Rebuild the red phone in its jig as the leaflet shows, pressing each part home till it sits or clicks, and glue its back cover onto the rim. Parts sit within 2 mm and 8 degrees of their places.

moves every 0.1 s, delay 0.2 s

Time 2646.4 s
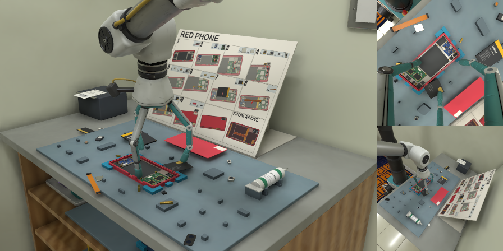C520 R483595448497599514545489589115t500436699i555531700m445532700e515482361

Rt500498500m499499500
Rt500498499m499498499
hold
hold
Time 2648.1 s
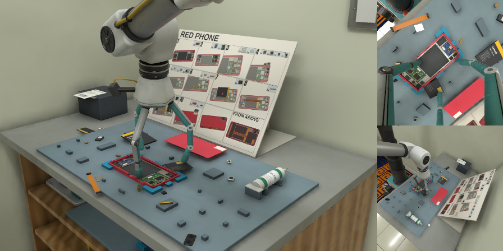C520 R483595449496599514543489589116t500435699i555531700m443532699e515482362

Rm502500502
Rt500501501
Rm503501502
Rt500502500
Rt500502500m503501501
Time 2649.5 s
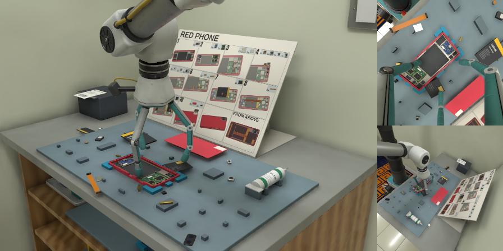C520 R484595448496599515547489588113t500437700i555531700m447533700e515482360

Rm498499499
hold
hold
R499505499
R498509499501499499500
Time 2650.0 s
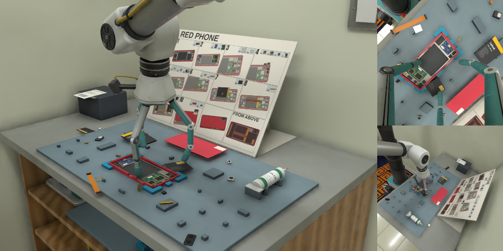C520 R484594448496599515549489587114t500436700i555531700m445532700e516482360

R497511500500497499500
R496508501500494500500
R496507501
hold
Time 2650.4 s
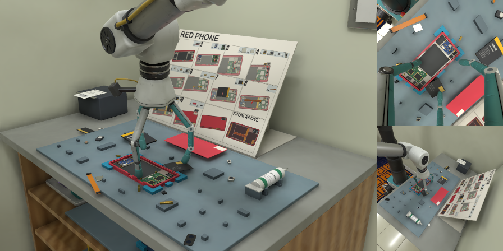C520 R484595448496599515547489588115t500436700i555531700m445532699e515483360

hold
hold
hold
hold
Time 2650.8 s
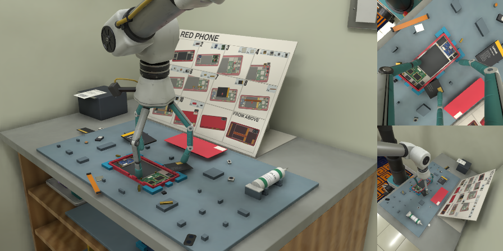C520 R483596448495599514544490589115t500436700i555531700m444532699e515482361

hold
Rm500501501
hold
Rt500501500
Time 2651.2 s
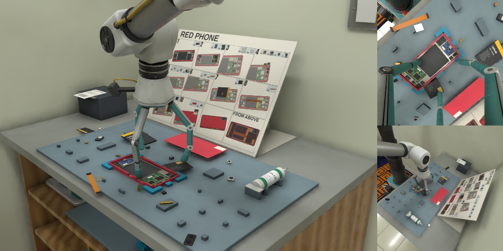C520 R483595449496599514544489589115t500435700i555531700m444531699e515483361

Rm500502502
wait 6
Rt500501500
R500502498501502502500m500503501e501497499
R501497497501505502500
R501496497
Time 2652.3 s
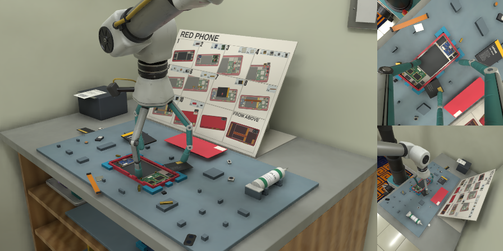C520 R483595448497599514544489589115t500436699i555531700m445531700e515483361

R500496498500503501500
Rm499499499
Rm500498499
Rm500498499
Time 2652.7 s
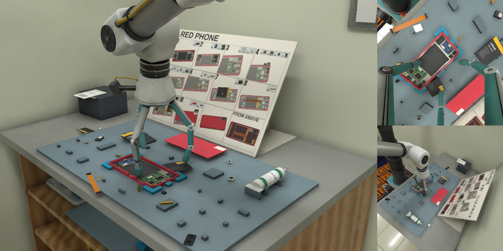C520 R484594448496599515548489587115t500436699i555531700m445534701e516481360

hold
R498503499
R498508499501500499500
R497510500501498499500
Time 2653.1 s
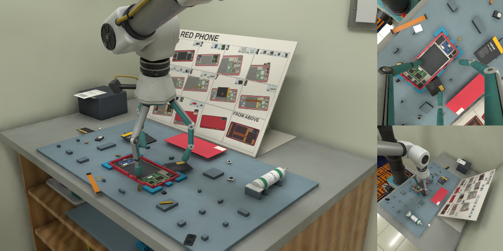C520 R484594448496599515548489587114t500436699i555531700m445532699e516481360

R496509501500495499500
R496507501500494500500
Rt500500501
R498506500
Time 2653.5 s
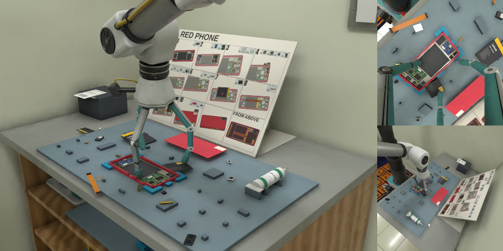C520 R484596448496599514546489588115t500436699i555531700m445532699e516482360

Rt500500501
hold
hold
hold
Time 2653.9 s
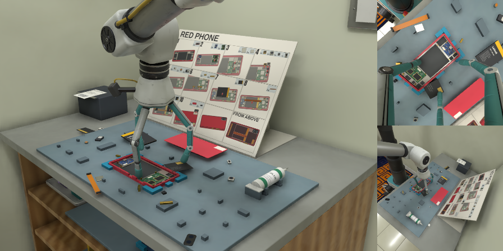C520 R483596448495599514543490589115t500436699i555531700m444532699e515482362

Rm501501501
hold
hold
Rm501502502
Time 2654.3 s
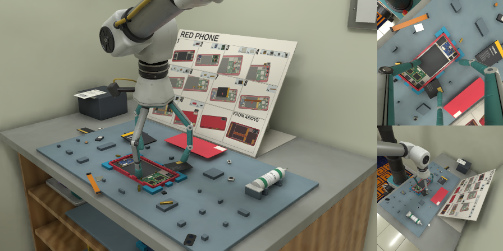C520 R483595449496599514544489589115t500435700i555531700m444531699e515482362

hold
hold
Rt500502500
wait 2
Rt500502501
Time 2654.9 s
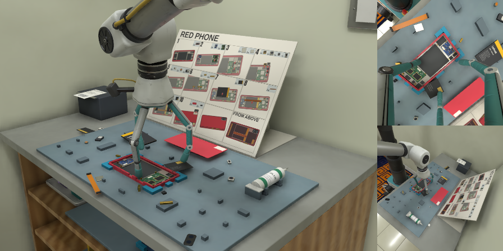C520 R483595448497599514544488589115t500435699i555531700m445532699e515482362

Rm500502501
R499504498500501502500
R501499498500504502500
R501496498501505502500m500502501
R501496498501504501500
Rt500499500
Rt500499499m499499499
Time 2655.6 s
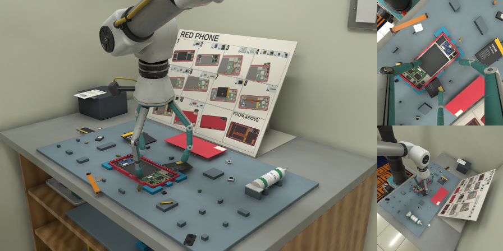C520 R484595448497599514547489588114t500437700i555531700m446534700e516482361

Rm500498499
hold
R498501500
R498505499
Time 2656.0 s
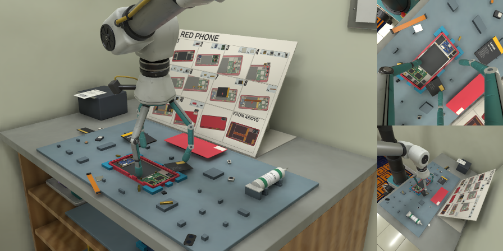C520 R484594448496599515548489587115t500436699i555531700m445532700e516482360

R498509500
R497510500500497500500
R496508501500495500500
R496506501500495500500
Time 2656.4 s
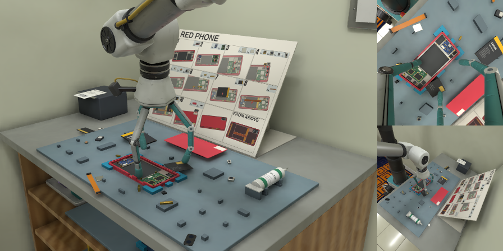C520 R484595448496599515548489587115t500436699i555531700m445532700e516482360

hold
Rt500500501
R498506499
hold
